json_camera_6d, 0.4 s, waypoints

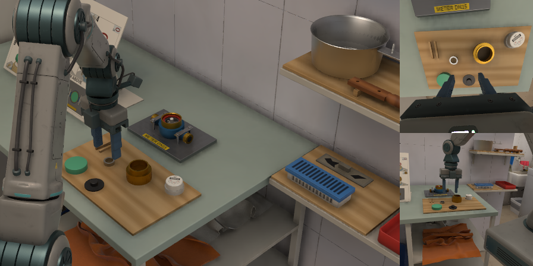R -212 33 1522, -1 82 57, 71 41 -57, 55. Base. Camera 1786, 2 -82 -57
{"arm": {"position": [-0.212, 0.033, 1.522], "rotation": [0.703, -0.399, 0.589, 0.712, 0.406, -0.573], "gripper": 0.055}, "base": [0.000, 0.000, 0.000]}

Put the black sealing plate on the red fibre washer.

{"arm": {"position": [-0.242, 0.072, 1.503], "rotation": [0.706, -0.393, 0.589, 0.708, 0.408, -0.576], "gripper": 0.055}, "base": [0.001, 0.000, 0.000]}
